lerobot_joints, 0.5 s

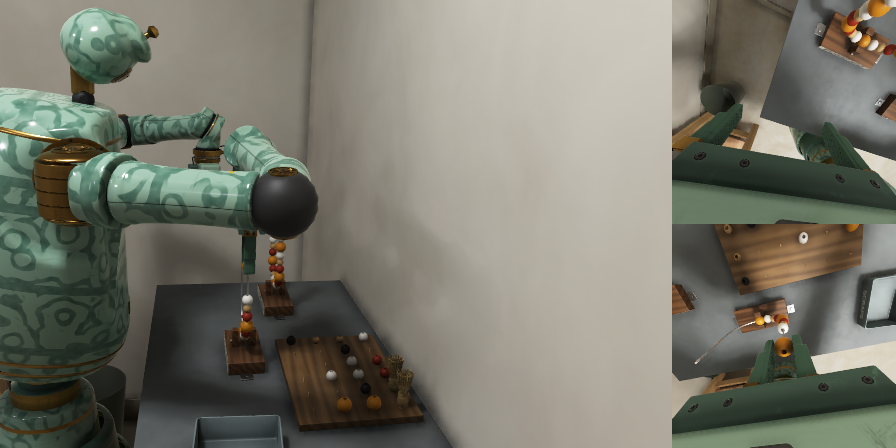R joints 101 39 -84 131 133 -116 138, 363 -128 220, 0 0 -100, -13 -99 0, 24. L joints 81 79 -63 133 135 -121 95, 360 332 215, 0 -1 -100, 1 -100 1, 110. Torso joints 276. Base. Camera 123 -1173 583, 35 90 -25, 94 -35 6
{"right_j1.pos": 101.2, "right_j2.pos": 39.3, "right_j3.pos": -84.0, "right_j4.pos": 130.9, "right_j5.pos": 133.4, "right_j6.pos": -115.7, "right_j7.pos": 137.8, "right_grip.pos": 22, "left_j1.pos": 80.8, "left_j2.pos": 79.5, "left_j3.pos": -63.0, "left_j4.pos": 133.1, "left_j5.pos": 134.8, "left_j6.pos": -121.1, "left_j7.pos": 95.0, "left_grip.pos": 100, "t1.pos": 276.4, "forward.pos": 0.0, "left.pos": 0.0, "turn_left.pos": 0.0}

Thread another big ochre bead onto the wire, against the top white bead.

{"right_j1.pos": 99.1, "right_j2.pos": 39.2, "right_j3.pos": -84.7, "right_j4.pos": 131.1, "right_j5.pos": 130.7, "right_j6.pos": -115.1, "right_j7.pos": 137.1, "right_grip.pos": 0, "left_j1.pos": 80.8, "left_j2.pos": 79.5, "left_j3.pos": -63.0, "left_j4.pos": 133.1, "left_j5.pos": 134.8, "left_j6.pos": -121.1, "left_j7.pos": 95.0, "left_grip.pos": 100, "t1.pos": 276.4, "forward.pos": 0.0, "left.pos": 0.1, "turn_left.pos": 0.0}
